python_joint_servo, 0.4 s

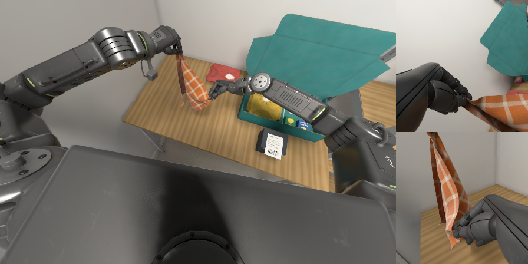R joints 59 36 -77 92 111 -36 8, 481 27 1032, -47 62 -62, 79 62 2, 0, tips 13 37 105, 19 41 105, 6 40 106, -11 38 102, -23 40 92. L joints 56 66 -55 130 39 -40 33, 524 153 1190, 54 -20 -82, -62 57 -55, 0, tips 10 -42 102, 19 -41 105, 0 -44 108, -11 -38 102, -23 -40 92. Torso joints 843. Base. Camera 113 12 1490, 40 7 -91, 18 -98 0
right.servo_j([1.030, 0.631, -1.352, 1.607, 1.940, -0.636, 0.144])
right.gripper.move(0.000)
right.move_thumb(0.013, 0.037, 0.105)
right.move_index(0.019, 0.041, 0.105)
right.move_middle(0.006, 0.040, 0.106)
right.move_ring(-0.011, 0.038, 0.102)
right.move_little(-0.023, 0.040, 0.092)
left.servo_j([0.974, 1.160, -0.961, 2.270, 0.688, -0.692, 0.579])
left.gripper.move(0.000)
left.move_thumb(0.010, -0.042, 0.102)
left.move_index(0.019, -0.041, 0.105)
left.move_middle(0.000, -0.044, 0.108)
left.move_ring(-0.011, -0.038, 0.102)
left.move_little(-0.023, -0.040, 0.092)
torso.move(0.843)
base.move(0.000, 0.000, 0.000)

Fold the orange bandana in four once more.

right.servo_j([1.192, 0.781, -1.501, 1.893, 1.457, -0.518, 0.546])
right.move_thumb(0.016, 0.064, 0.093)
right.move_index(0.016, 0.027, 0.099)
right.move_middle(0.004, 0.031, 0.102)
left.servo_j([0.910, 1.184, -0.931, 2.310, 0.636, -0.738, 0.722])
left.move_thumb(0.015, -0.060, 0.093)
left.move_index(0.016, -0.029, 0.099)
left.move_middle(0.004, -0.032, 0.102)
left.move_ring(-0.011, -0.039, 0.102)
